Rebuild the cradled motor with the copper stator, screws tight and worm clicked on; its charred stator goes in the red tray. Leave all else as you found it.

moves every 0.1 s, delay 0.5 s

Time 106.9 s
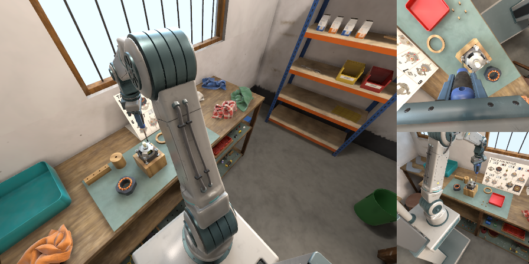C546 R439623388499600501538501408031e487530323

R500502500500447500500
R501502500500446500500
R501502500500450500500
R500502500500469500500
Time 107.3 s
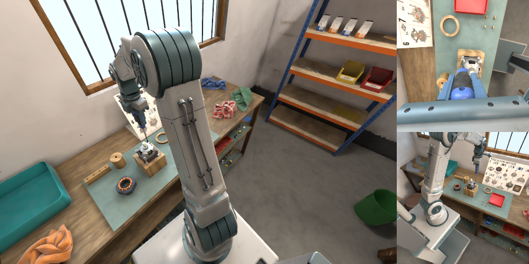C546 R439623388500600501592501462031e490530325

R500502500499488500500
hold
hold
R500500499
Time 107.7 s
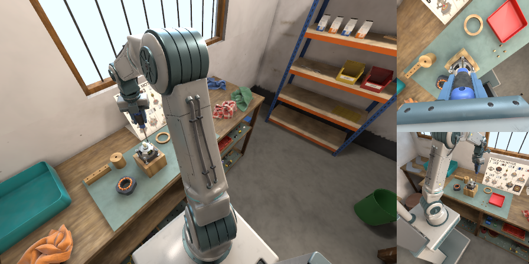C546 R439623388500600501593500537031e493530327

R500498499500500500500
R500494500500503500500
R500490500500510500500
R500489500500527500500
R500490500500544500500
